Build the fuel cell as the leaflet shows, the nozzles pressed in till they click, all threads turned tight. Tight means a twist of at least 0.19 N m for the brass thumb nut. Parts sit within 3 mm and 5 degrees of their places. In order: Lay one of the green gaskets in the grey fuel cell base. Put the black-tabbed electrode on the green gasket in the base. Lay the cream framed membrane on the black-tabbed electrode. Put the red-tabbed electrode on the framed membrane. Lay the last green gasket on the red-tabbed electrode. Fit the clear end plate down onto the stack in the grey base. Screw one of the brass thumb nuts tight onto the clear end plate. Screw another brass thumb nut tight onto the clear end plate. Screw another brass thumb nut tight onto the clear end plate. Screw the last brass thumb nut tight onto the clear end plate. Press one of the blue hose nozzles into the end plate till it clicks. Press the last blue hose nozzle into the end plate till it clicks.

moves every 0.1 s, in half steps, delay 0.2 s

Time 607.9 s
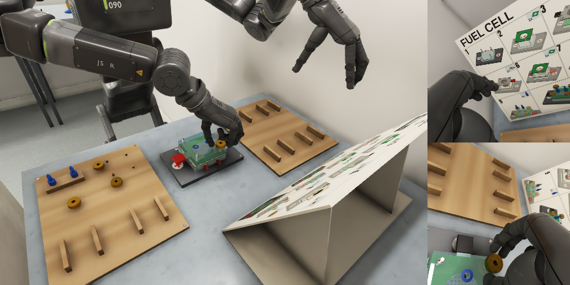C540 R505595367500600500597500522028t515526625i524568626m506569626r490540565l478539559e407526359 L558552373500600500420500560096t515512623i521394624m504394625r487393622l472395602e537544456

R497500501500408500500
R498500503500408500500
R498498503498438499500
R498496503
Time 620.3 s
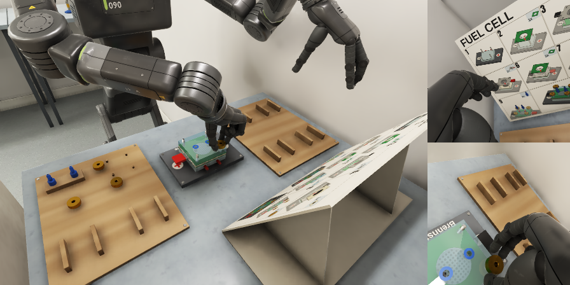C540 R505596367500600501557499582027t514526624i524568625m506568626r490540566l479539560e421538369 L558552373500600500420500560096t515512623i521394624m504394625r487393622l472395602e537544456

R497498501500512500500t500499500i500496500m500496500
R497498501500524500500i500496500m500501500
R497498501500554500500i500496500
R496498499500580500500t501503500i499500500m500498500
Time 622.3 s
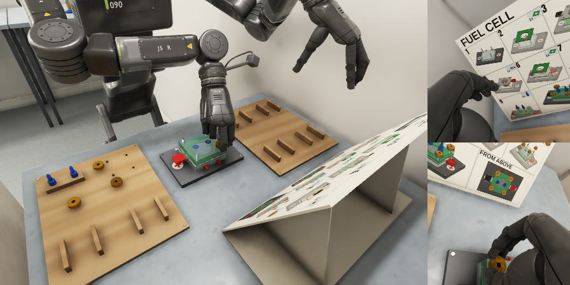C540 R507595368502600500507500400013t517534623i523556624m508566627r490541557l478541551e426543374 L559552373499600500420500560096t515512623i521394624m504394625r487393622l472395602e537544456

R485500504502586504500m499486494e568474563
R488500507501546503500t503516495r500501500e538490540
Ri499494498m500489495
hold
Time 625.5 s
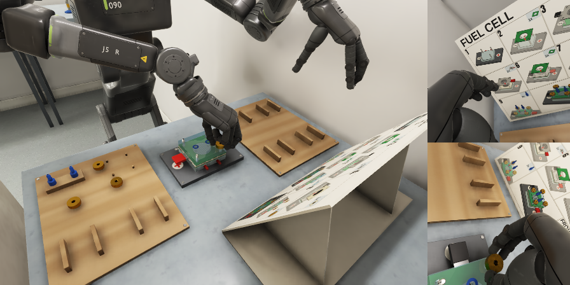C540 R504596367500600500598500479020t515530624i524564626m506566626r490540566l479539560e406523359 L558552373500600500420500560096t515512623i521394624m504394625r487393622l472395602e537544456

R497498498498614499500t505511497i498493498m499491497r500500497l501501497
R495498497499622502500t505513496m499490496r500500497
R495498497502624501500t505514496m499489496r500500497l500500498e591520554
R494498498501624503500i498493498r500500497l500500498e599506564
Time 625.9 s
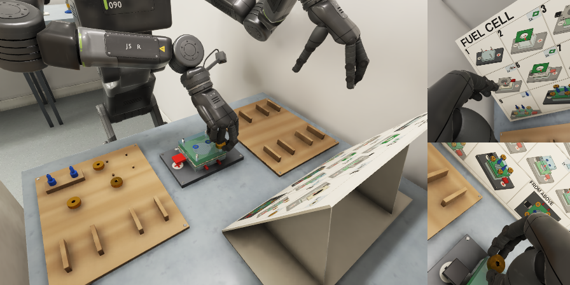C540 R505596368500600500565500424017t514531624i524561625m507566626r490540562l479539556e413534363 L559552373500600500420500559096t515512623i521394624m504394625r487393622l472395602e537544456

R491500496499622502500t506515496i498493498m499488496l500500498
R490498501499620502500m499489496r500501497l500501498
R492500502501616503500e587500585
R493500503501586503500t510517495m500492497l500501499
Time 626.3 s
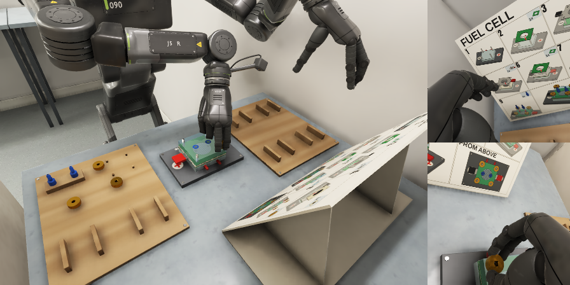C540 R505596367501600501487501401017t512531624i524561625m506564625r490540559l479540553e431537375 L559552373500600500420500560096t515512623i521394624m504394625r487393622l472395602e537544456

R497498501499542502500i498490497m500496499r499501499l500501499e538484537
R497500501500512500500
hold
Rt511517495i497489496r500502499
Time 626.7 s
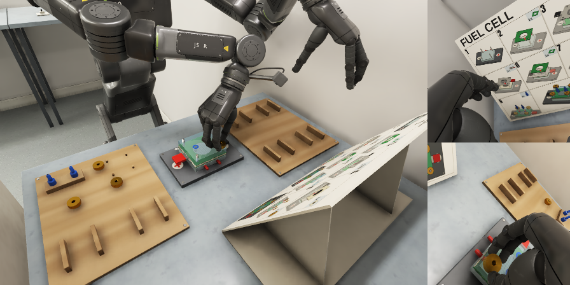C540 R504596368500600500434500425016t511531624i525563626m506560624r490541557l478541552e443537387 L559552373500600500420500560096t515512623i521394624m504394625r487393622l472395602e537544456

R498498499500496500500t508512497i498492498m500498499r500501499
R499498497500488500500t502503500i499498500m500499500r500499500
R499498497498472499500t499500500i501500500m500501500
R499498497499440497500t499499500i500501500m500502500
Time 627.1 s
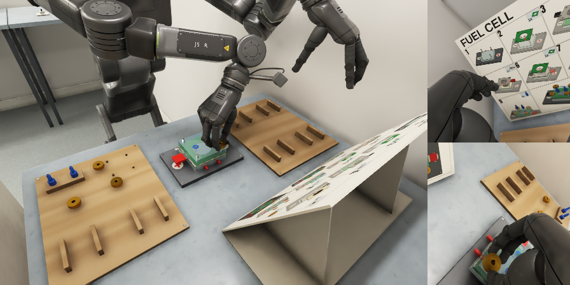C540 R504596368500600500434500425016t513531624i524563626m505560624r490543556l478541551e443536387 L558552373500600500420500560096t515512623i521394624m504394625r487393622l472395602e537544456

R500498500501410498500t500499500i500502500m500502500
R497498501500392500500t500498500i500502500m500502500e427480426
R496498502498390499500t500497500i500504500m500504500
R496496502498390499500t500497499
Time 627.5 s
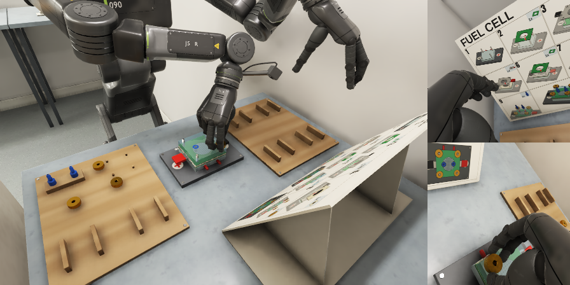C540 R505596367500600500466500406021t511528624i525565626m505563625r490541556l478541551e436536379 L559552373499600500420500560096t515512623i521394624m504394625r487393622l472395602e537544456

R496498502501392498500t501499500i500503499m500503500r500500503l500499502e420478444
R497496501501392498500t503500500i499501499m501502500r500499504l501497503
R497496501501392498500i499500499r500501505l501498505
R497496501501390498500i499499500r500500505e436476469
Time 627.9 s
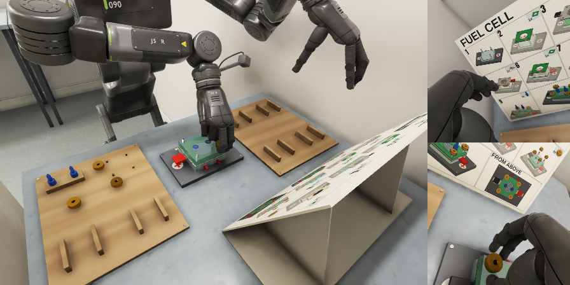C540 R505596367500600500540500408027t511526624i525569626m505566625r490541557l478541552e420531366 L559552373500600500420500560096t515512623i521394624m504394625r487393622l472395602e537544456

R497498501500394500500t501500500r500500504l500500503e457462478
R500496500501412498500r500499503
R500496500501426498500l500500502
R500496500501436498500r500500501
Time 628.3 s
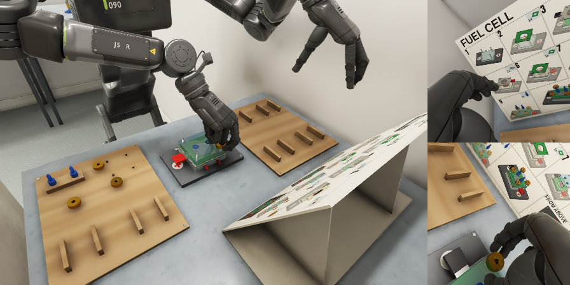C540 R504596368499600500592501460027t514526624i524568625m506568625r490541563l479539557e408526360 L558551373500600500420500560096t515512623i521394624m504394625r487393622l472395602e537544456

R498496499499454497500e503500499
R498496499499478497500
Rt501500500r500500501
hold
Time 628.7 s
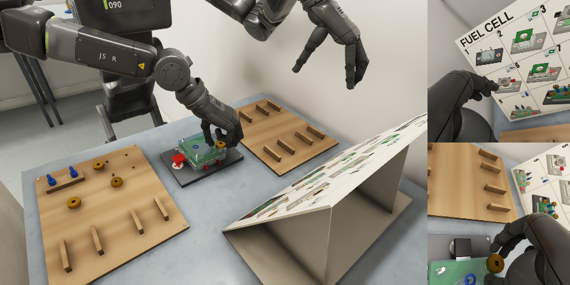C540 R505596368500600500600500504027t514526624i524568625m506568625r490540565l478539559e406523359 L558552373500600500420500560096t515512623i521394624m504394625r487393622l472395602e537544456

hold
Rt500503500i500496500m500497500
R499498502500504500500t500504500i500495500m500496500
R499498502500508500500t500504500i500495500m500496500
R498498503500516500500t500504500i500495500m500501500
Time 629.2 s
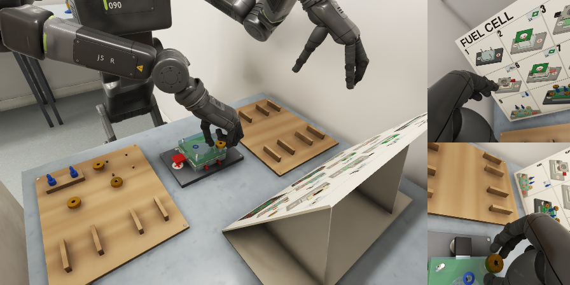C540 R504596367500600500600500506026t515526624i524567625m506567625r490540566l478539559e406523359 L558552373500600500420500560096t515512623i521394624m504394625r487393622l472395602e537544456

R496500502500534500500t500503499i500498499m500499499e497512501
R496500502502554501500t501513497i499494498m500493498r500500498l501501499e493538503
R497500501502570501500t503521493i498490496m499488496r500500497l501500497
R498498499500582500500t504523492i498488496m499486495r500500497l501500497
